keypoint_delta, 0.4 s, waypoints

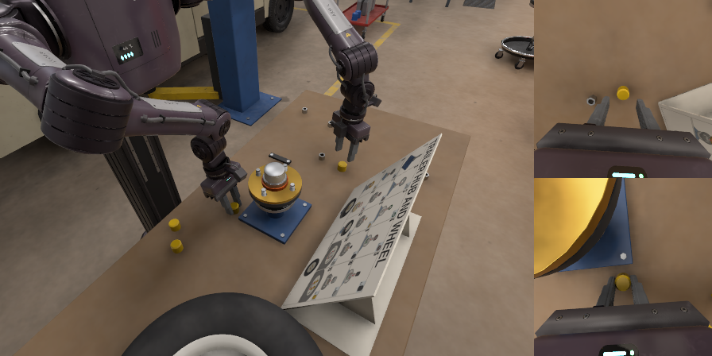R -118 645 534, 18 98 -12, -58 1 -82, 26. L 215 594 694, 0 100 0, 47 0 -89, 48. Base. Camera 664, -3 71 71, 100 4 0

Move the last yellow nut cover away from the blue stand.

R475463469495499492507499509 L500500500500500500500500500 B500500500
